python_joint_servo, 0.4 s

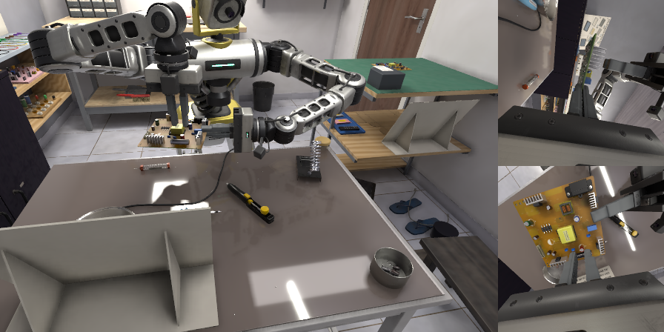R joints 114 46 -87 105 -69 104 -95, 401 -184 955, 1 1 -100, 39 92 1, 14. L joints 82 29 -98 101 8 32 -20, 367 -119 900, -24 -97 0, 0 0 100, 1. Torso joints 241. Base. Camera 1014 -243 1242, -77 29 -57, 34 94 3
right.servo_j([1.985, 0.802, -1.522, 1.831, -1.202, 1.811, -1.658])
right.gripper.move(0.014)
left.servo_j([1.434, 0.502, -1.713, 1.762, 0.141, 0.559, -0.353])
left.gripper.move(0.001)
torso.move(0.241)
base.move(0.000, 0.000, 0.000)

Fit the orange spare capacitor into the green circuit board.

right.servo_j([2.048, 0.859, -1.584, 1.765, -1.185, 1.842, -1.375])
left.servo_j([1.431, 0.502, -1.710, 1.763, 0.143, 0.560, -0.355])
left.gripper.move(0.000)
